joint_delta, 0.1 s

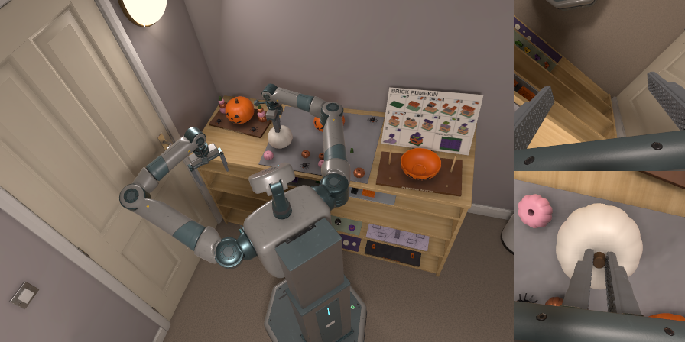R joints 89 39 -82 72 -93 97 -10, 728 -327 126, 0 1 -100, 68 -73 0, 17. L joints 113 34 -87 112 -66 97 -100, 507 128 293, 0 0 -100, 0 100 0, 128. Torso joints 675. Base. Camera -650 233 1581, 62 -17 -76, -47 -86 -20

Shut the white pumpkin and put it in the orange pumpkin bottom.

R514506504508508516503483 L500501500501500500501500 B500500500
